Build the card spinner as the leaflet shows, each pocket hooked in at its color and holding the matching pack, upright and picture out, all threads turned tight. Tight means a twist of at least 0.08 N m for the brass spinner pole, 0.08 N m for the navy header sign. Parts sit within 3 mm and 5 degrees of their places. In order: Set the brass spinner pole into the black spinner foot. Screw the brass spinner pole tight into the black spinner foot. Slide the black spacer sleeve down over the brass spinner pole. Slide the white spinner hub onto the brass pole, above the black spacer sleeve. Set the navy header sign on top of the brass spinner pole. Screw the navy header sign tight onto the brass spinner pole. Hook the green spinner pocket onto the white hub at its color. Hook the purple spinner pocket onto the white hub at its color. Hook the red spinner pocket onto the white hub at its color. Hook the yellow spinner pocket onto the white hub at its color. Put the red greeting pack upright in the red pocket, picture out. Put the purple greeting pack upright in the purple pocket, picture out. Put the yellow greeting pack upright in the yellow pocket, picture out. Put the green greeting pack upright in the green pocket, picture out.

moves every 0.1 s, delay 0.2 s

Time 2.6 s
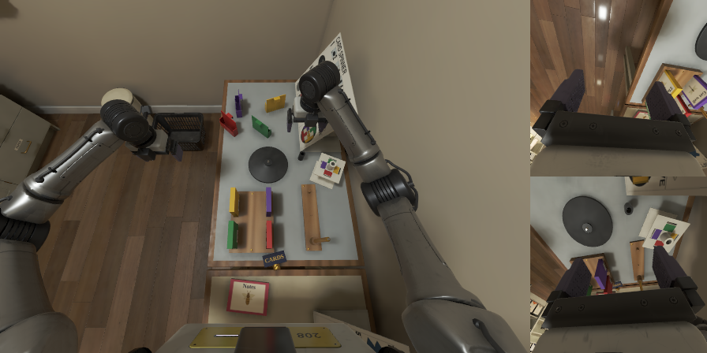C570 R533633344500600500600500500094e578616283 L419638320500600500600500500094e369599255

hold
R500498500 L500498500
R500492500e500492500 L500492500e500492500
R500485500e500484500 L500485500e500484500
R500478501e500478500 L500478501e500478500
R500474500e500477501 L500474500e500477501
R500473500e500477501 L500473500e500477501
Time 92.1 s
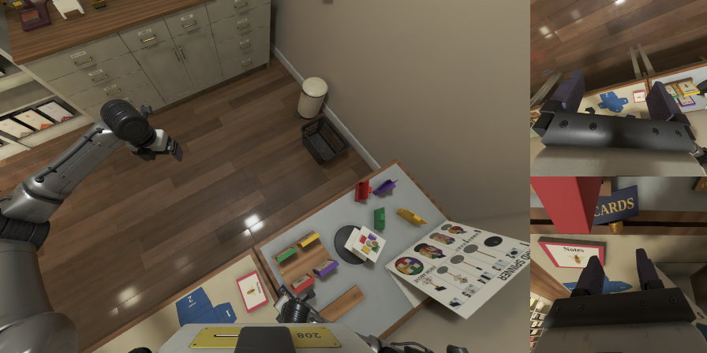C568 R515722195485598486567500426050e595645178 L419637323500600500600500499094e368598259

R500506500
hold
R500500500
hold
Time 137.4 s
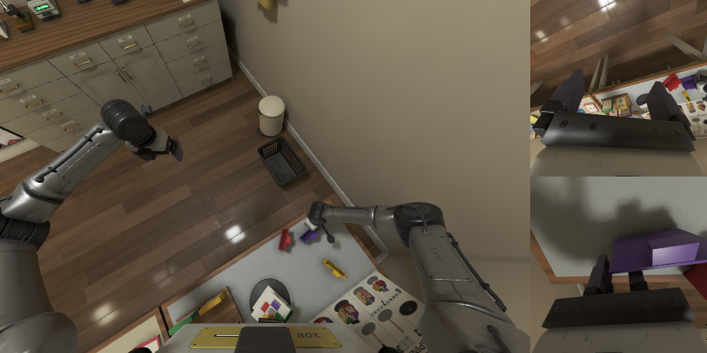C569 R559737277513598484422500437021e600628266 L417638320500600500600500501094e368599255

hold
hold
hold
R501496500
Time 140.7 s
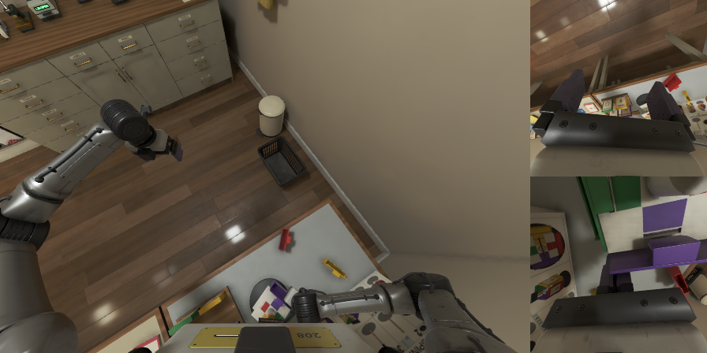C569 R527713204492599490421500562002e608644222 L417638320500600500600500501094e368599256

R500506499
R500508500
R500509500
R499509500499500501500
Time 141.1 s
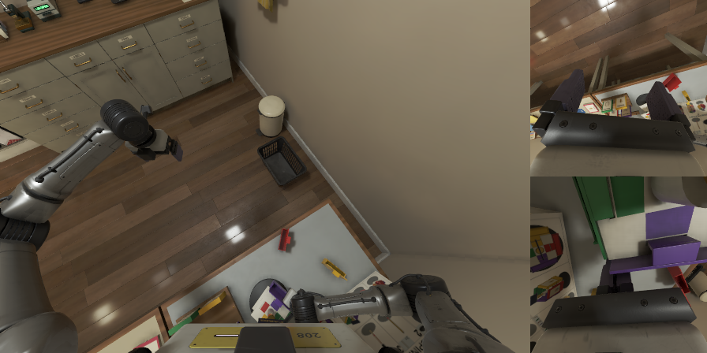C569 R526715204493599491422500562002e607645221 L417638320500600500600500501094e368599255

R499508499496500503500
R498506498494499504500
R499503498496499503500
R499501499
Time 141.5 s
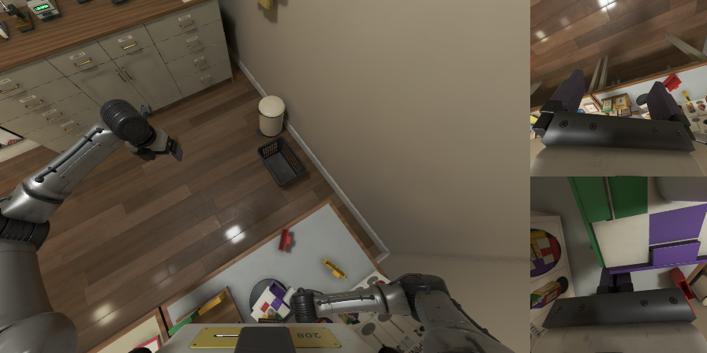C569 R526719204490599488422500562002e606646221 L417638320500600500600500501094e368599255

hold
hold
R500500500500500500514
hold
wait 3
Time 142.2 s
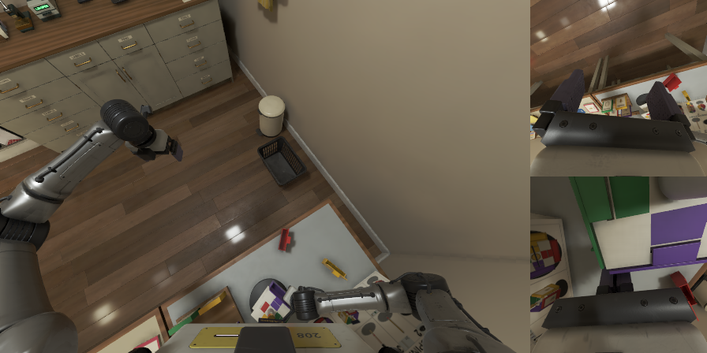C569 R526719203489598485421500562002e607645222 L417638320500600500600500501094e368599255

hold
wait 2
R501497501
R503493503
R505486506
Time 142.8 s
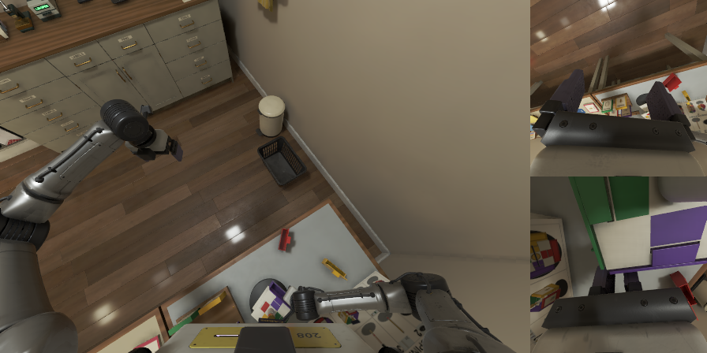C569 R526719203489598485421500562016e607645222 L417638320500600500600500501094e368599255

R506479509500499500514
R505473513500496500500
R503471518500491500500
R499477526500481500500
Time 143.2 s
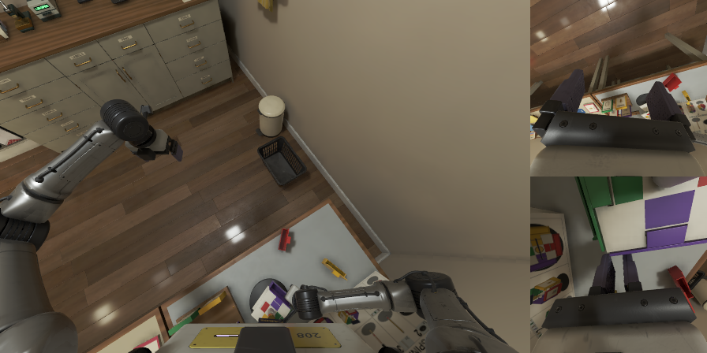C569 R528714205489598485421500561016e610643223 L417638320500600500600500501094e368599255

R496486535500470500500
R492499546500460500500
R491509553499454500500
R490514557499451500500
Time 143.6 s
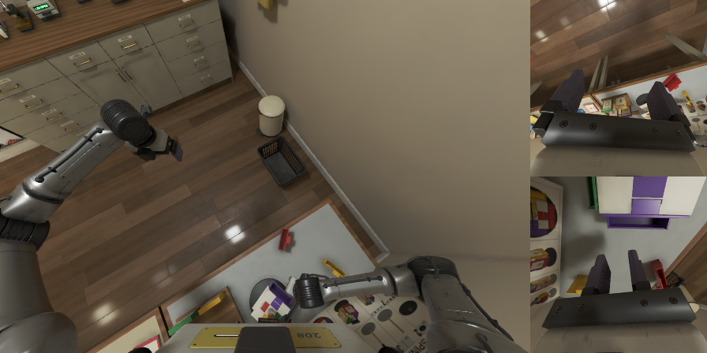C569 R528704216493598483408500539030e610640235 L417638320500600500600500501094e368599256

R491515558499450500500
R491516558499449500500
R491516558500449499500
R490516558500450500500
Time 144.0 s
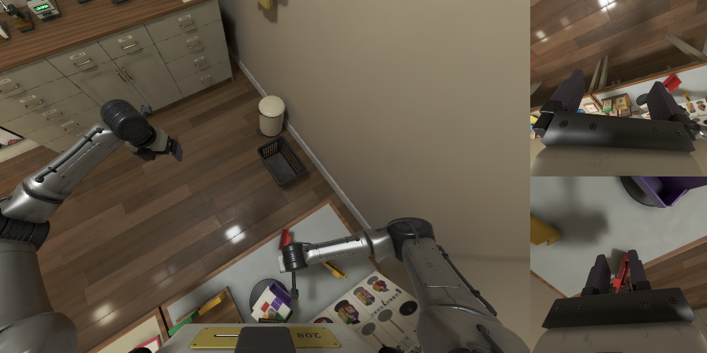C569 R524709238505598481404500472030e597635260 L417638320500600500600500501094e368599255

R491515555499452500500
R492514548499459500500
R493513537500468500500
R496511523500479500500
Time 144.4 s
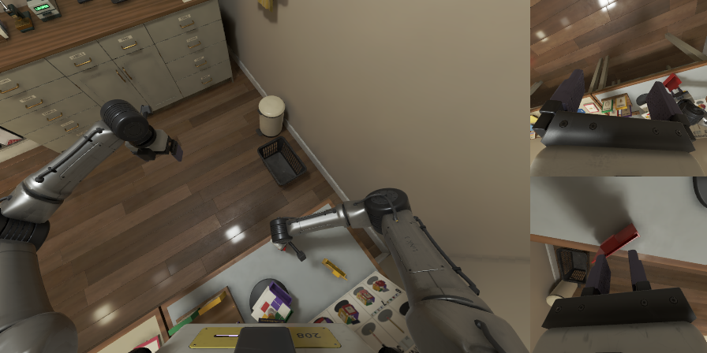C569 R520716262517598489445500416030e580627276 L417638320500600500600500501094e368599255

R498507513500488500500
R499503505501495500500
R500501502
R500500499500500500500
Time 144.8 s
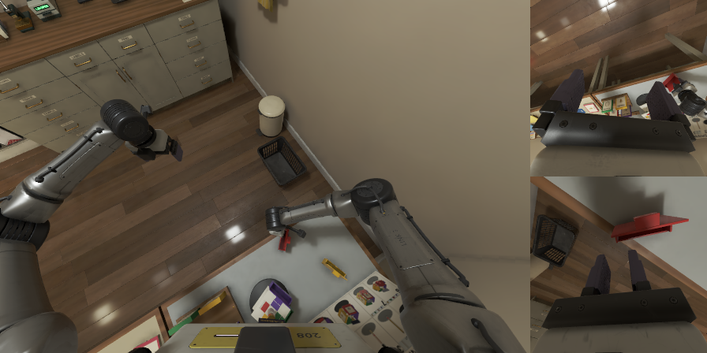C569 R518720273520598494476499403030e572624280 L417638320500600500600500501094e368599255

hold
R500500500
R500501500
R501505499
R502511499500499500500
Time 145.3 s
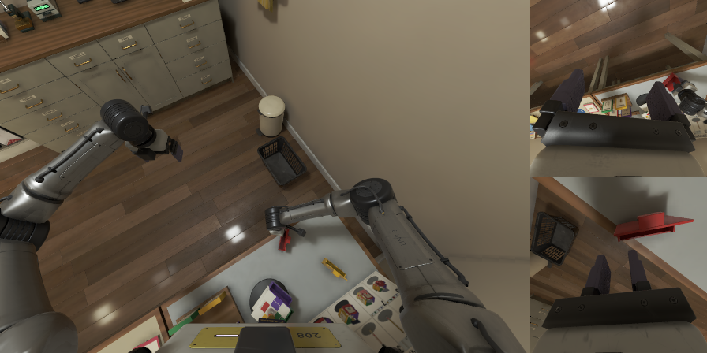C569 R518721274520598495477500403030e572624281 L417638320500600500600500501094e368599255

R503519498
R504525498
R505527497
R506526498
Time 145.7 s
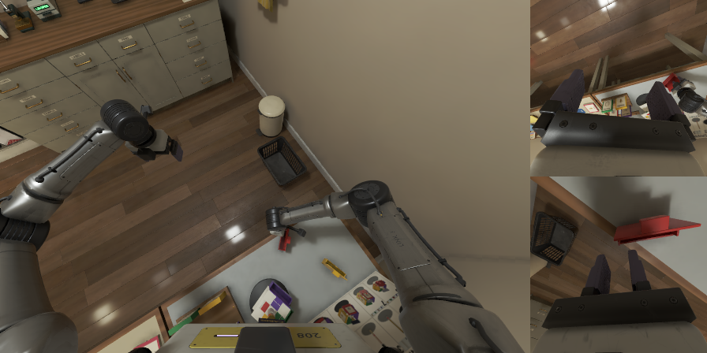C569 R518725274520598495478500402030e571627279 L417638320500600500600500501094e368599255

R505520499
R503512499
R501505500
R500502500
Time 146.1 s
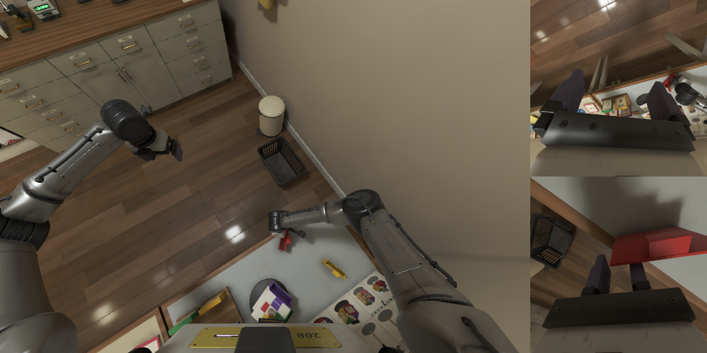C569 R520735273521598495478500402030e568632274 L417638320500600500600500501094e368599255

hold
R500500500500499500470
hold
R500500500500500500500
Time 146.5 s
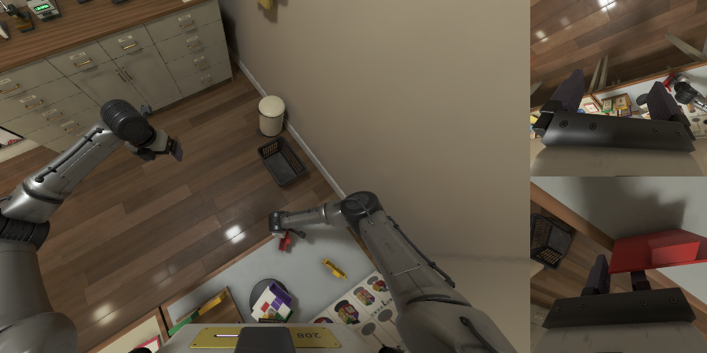C569 R521737273520598495478500402030e568633274 L417638320500600500600500501094e368599255

hold
hold
hold
hold
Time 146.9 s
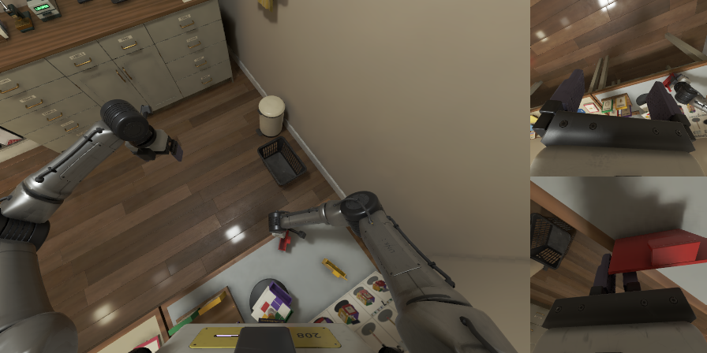C569 R521737273520598495479500402009e568633274 L417638320500600500600500501094e368599255

hold
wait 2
R500496500
R500492500
R497485497500501500500
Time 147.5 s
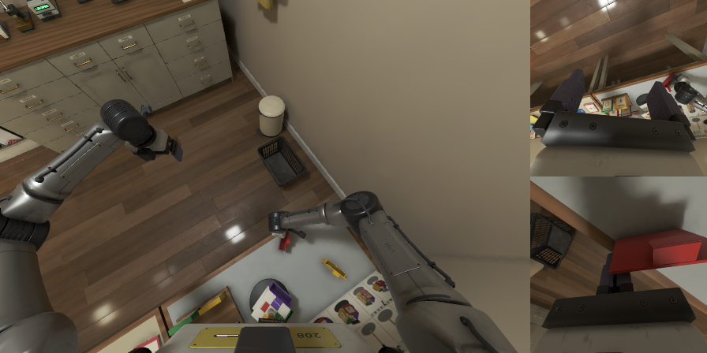C569 R521737273520598495479500402002e568633274 L417638320500600500600500501094e368599255

R494480491500503500500
R487476481500505500500
R482474471500508500500
R476473461500510500500
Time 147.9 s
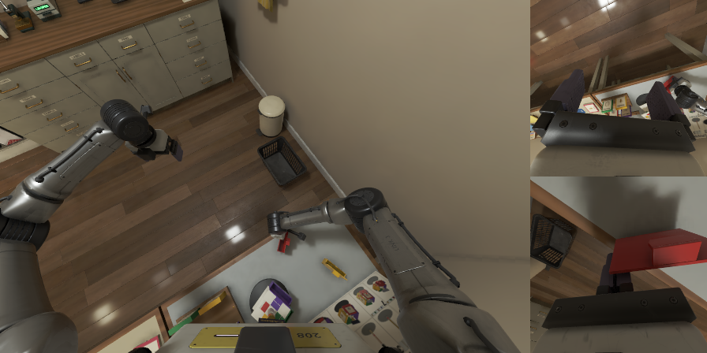C569 R519730270520598495476500403002e570630276 L417638320500600500600500501094e368599255

R473473455499511500500
R470475452499512500500
R469476452500513500500
R469480451500513500500
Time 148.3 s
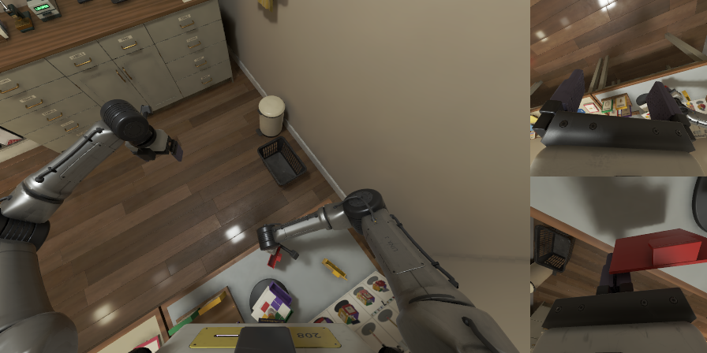C569 R509719254519598492462500407002e569631275 L417638320500600500600500501094e368599255

R470485451500513500500
R474491453499512500500
R480496458499510500500
R490500466500507500500
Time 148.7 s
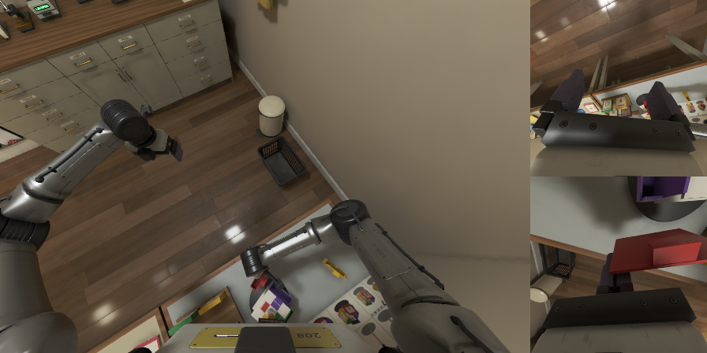C569 R497711234517598489446500416002e561638269 L417638320500600500600500501094e368599255

R498502475500505500500
R503502485
R505501493
hold
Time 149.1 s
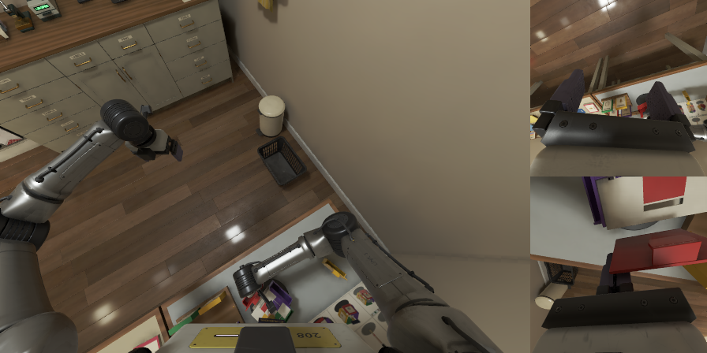C569 R493711220516598487438500422002e556644261 L417638320500600500600500501094e368599256

R501500499
hold
hold
R503502498501500502500
R505505496503500504500
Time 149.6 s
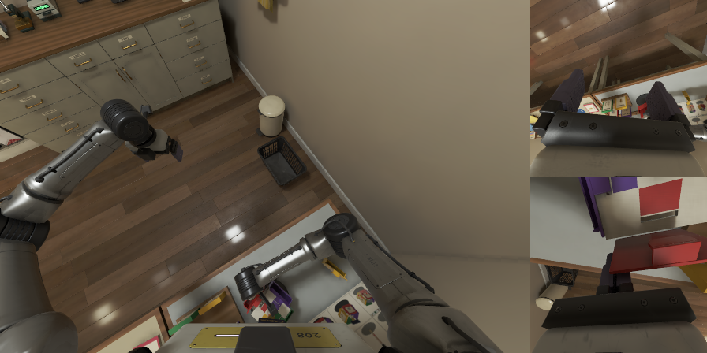C569 R494711219516598487438500422002e557644260 L417638320500600500600500501094e368599255

R507505494504500504500
R506504495503499504500
R504503497502500503500
R502504499
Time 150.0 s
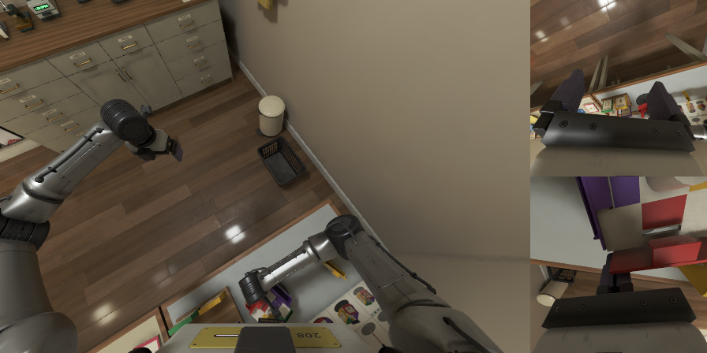C569 R496713218512599491438500422002e560645259 L417638320500600500600500501094e368599255

R500506499
R500508500
R500509501
R500509500499499499500
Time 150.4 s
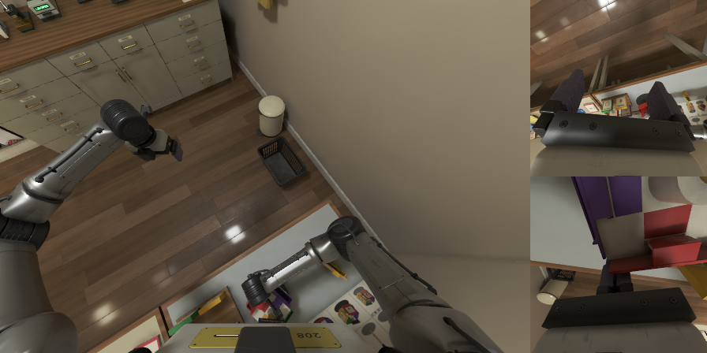C569 R497715217509599492438500422002e561645258 L417638320500600500600500501094e368599255

R501508499497499497500
R502506498496500495500
R502503499497500496500
hold
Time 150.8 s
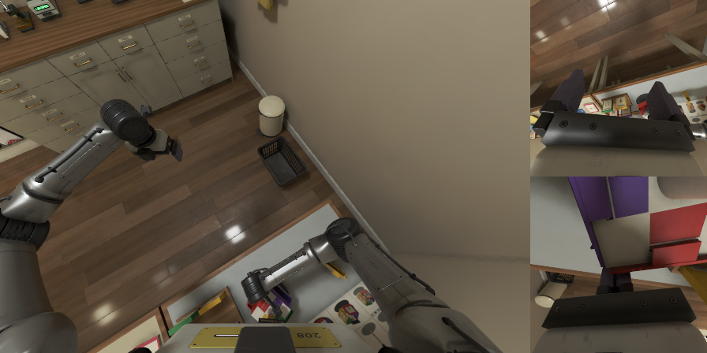C569 R497719217513599490438500421002e560646258 L417638320500600500600500501094e368599255

R500500500
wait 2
R502500500500503500500
R505500501500507500500
R510500501500512500500
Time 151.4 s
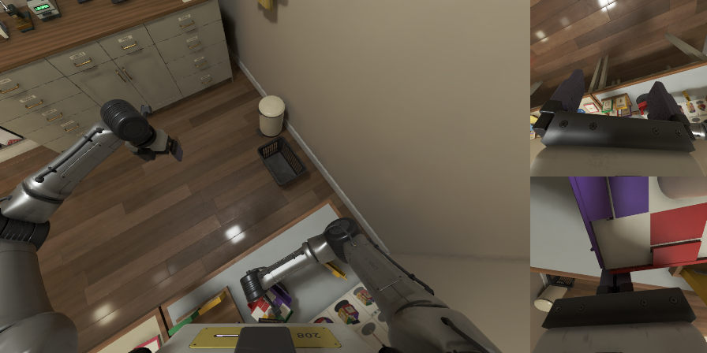C569 R497719217515598488438500421002e559646257 L417638320500600500600500501094e368599255

R514500502500517500500
R519500501500523500500
R523500499500528500500
R525500497500532500500
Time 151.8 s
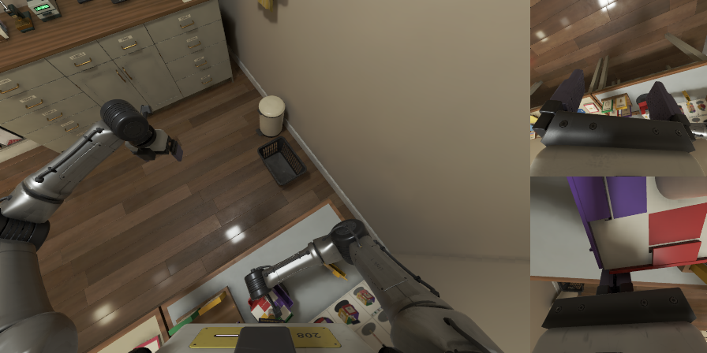C569 R501719218513598486426500433002e565647256 L417638320500600500600500501094e368599255

R526500494500533500500
R525500490500534500500
R524500488500534500500
R522500484500533500500
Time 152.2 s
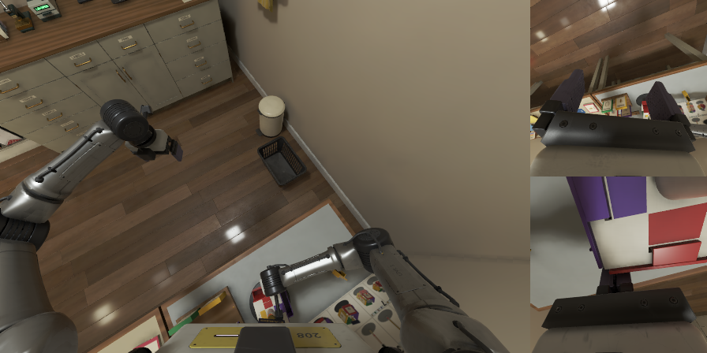C569 R511719217506598481404500471002e581647249 L417638320500600500600500501094e368599255

R520500482500533500500
R517500480500532500500
R515500480500531500500
R511500482501526500500
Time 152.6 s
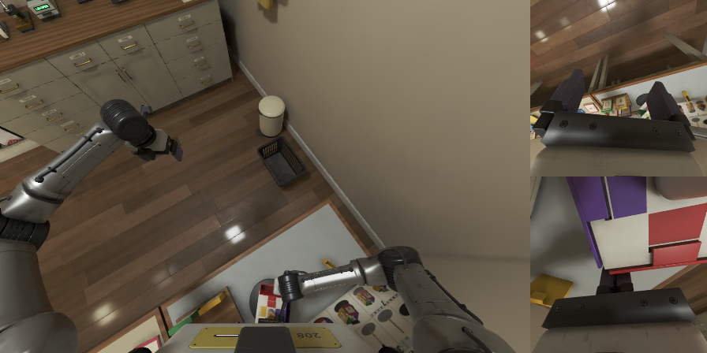C569 R520719212497598481402500519002e597647237 L417638320500600500600500501094e368599255

R508500485501521500500
R505500489500514500500
R503500492500509500500
hold
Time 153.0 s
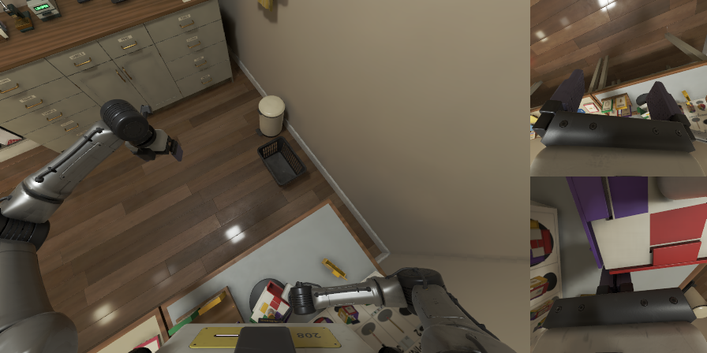C569 R525719205490598484417500555002e606646224 L417638320500600500600500501094e368599255

hold
R499500500500500500500
hold
R500500499500500500514
hold
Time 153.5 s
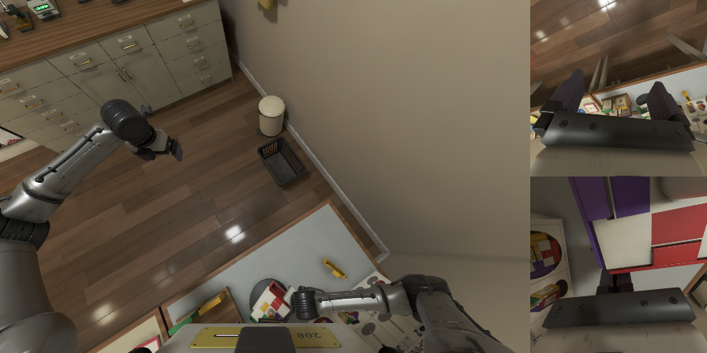C569 R526719203488598485422500562002e607645221 L417638320500600500600500501094e368599255

hold
hold
hold
hold
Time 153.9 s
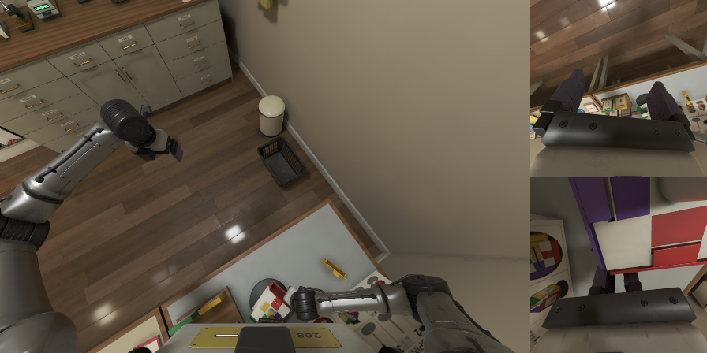C569 R526719203488598485422500562016e607645220 L417638320500600500600500501094e368599255

R501497502
R503492505
R506483508
R509475509500500500514
R514471510
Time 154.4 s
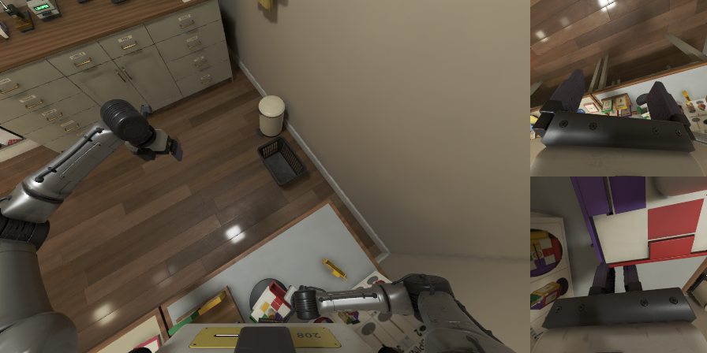C569 R527717204488598485421500562016e608645221 L417638320500600500600500501094e368599255

R521472511
R533482513
R544494515
R554506517
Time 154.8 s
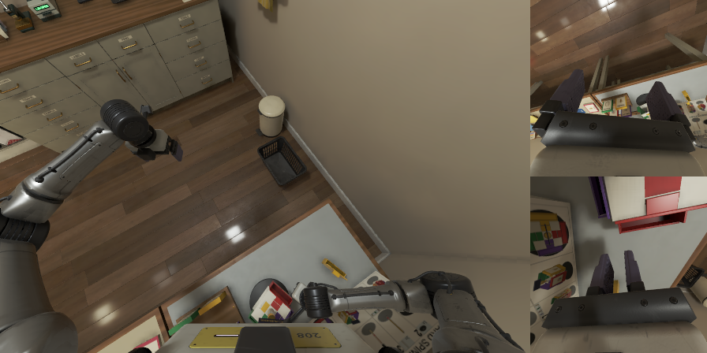C569 R534706209488598485421500562024e616639223 L417638320500600500600500501094e368599255

R558514519
R561518520499499501500
R561518520
R561517520
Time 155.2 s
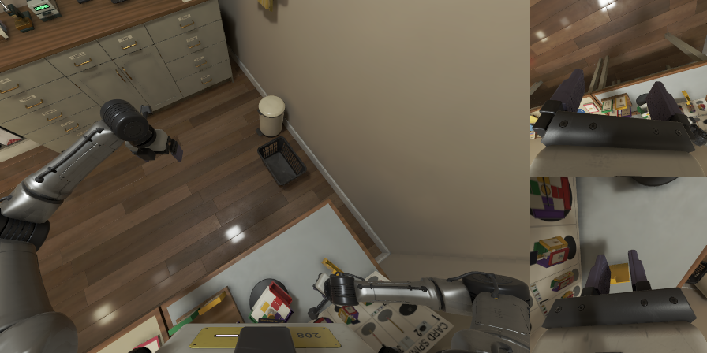C569 R556709216488598485421500562030e630624224 L417638320500600500600500501094e368599255

R559517519
R552517517
R541515514
R527512509
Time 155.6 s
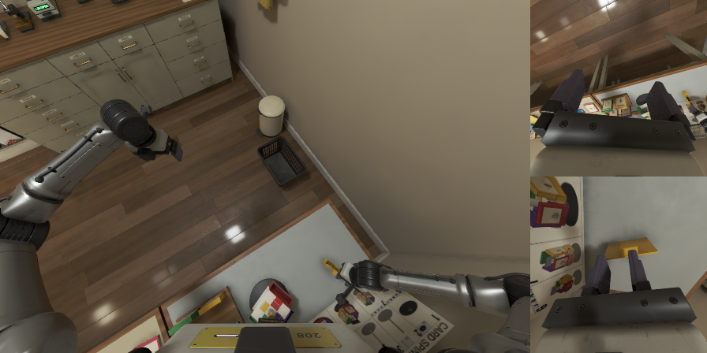C569 R581716224487598484421500561030e639610224 L417638320500600500600500501094e368599255

R515508505
R506505502
R501502500
hold
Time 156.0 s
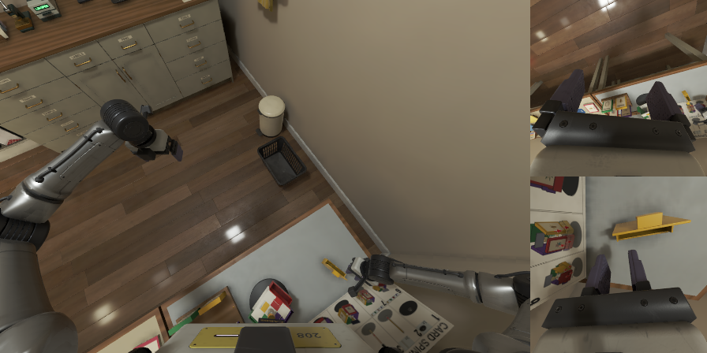C569 R591720228487598484421500561030e641607225 L417638320500600500600500501094e368599255

hold
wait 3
R499500499
hold
hold
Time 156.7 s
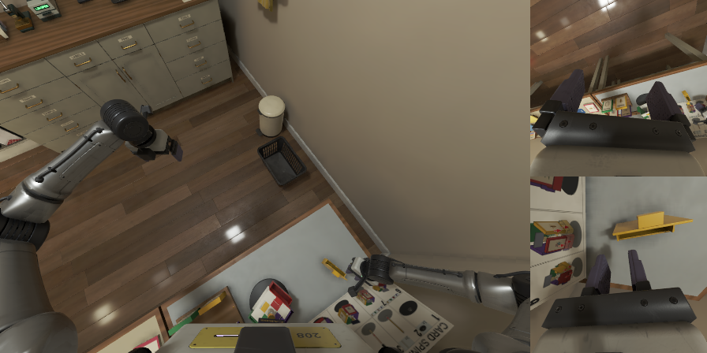C569 R591721228487598484421500561030e641607225 L417638320500600500600500501094e368599255

hold
R500505500
R499511499
R497519497
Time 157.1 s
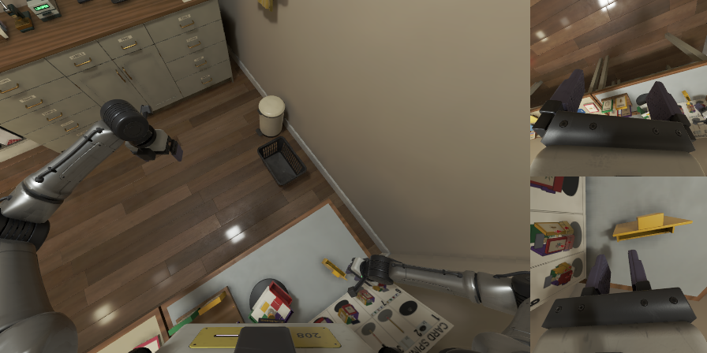C569 R590721228487598484421500561030e641608225 L417638320500600500600500501094e368599255

R497524495
R496527495
R497526496
R498520497
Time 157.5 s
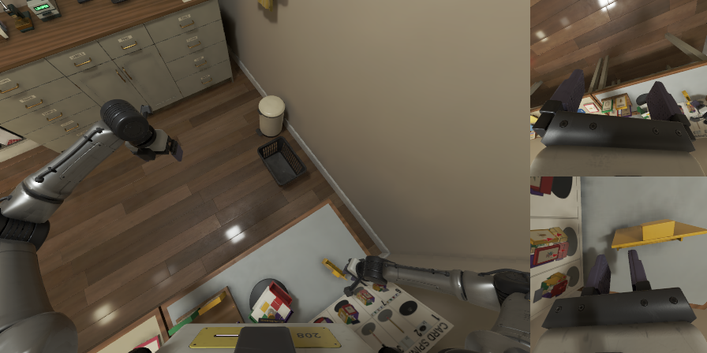C569 R589729226487598484421500561030e638613226 L417638320500600500600500501094e368599255

R499512498
R499505499
R500502500
hold
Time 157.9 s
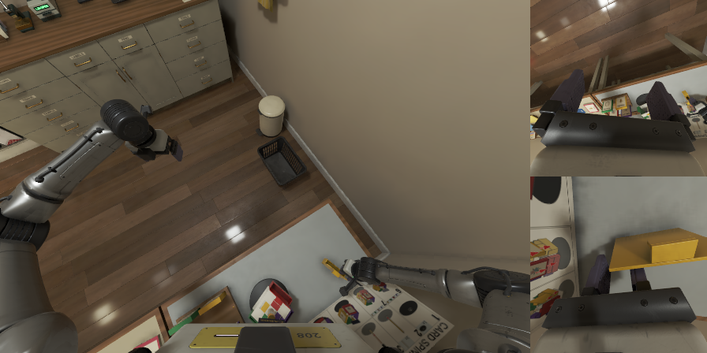C569 R589736225487598484421500561030e633619226 L417638320500600500600500501094e368599255

R500500500500500500470
hold
hold
hold
hold
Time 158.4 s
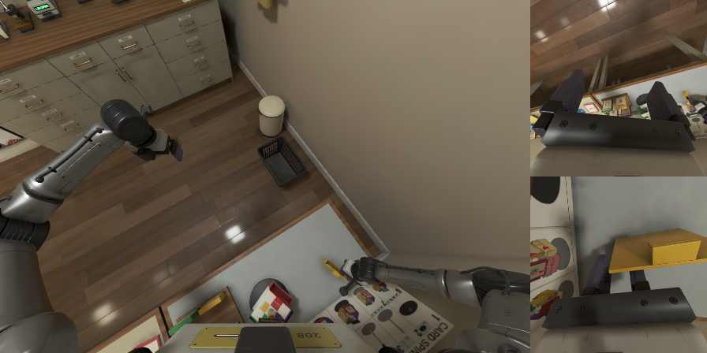C569 R589737225488598484421500561024e633620226 L417638320500600500600500501094e368599255

hold
hold
hold
R500496500
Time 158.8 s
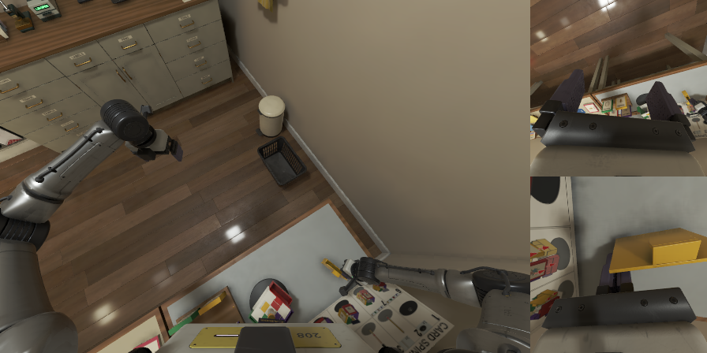C569 R589737225488598484421500561002e633620226 L417638320500600500600500501094e368599255

R499492500500499500500
R496485500500498500500
R490478500500495500500
R480471499500491500500
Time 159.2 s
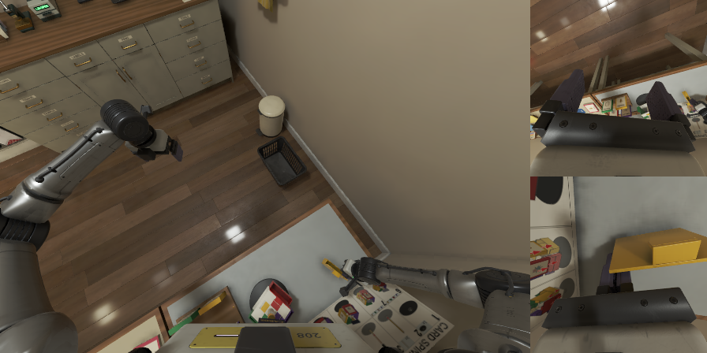C569 R588735225488598484420500560002e634619226 L417638320500600500600500501094e368599255

R470467499500487501500
R460465499500482501500
R454464499499479500500
R450464499499478500500
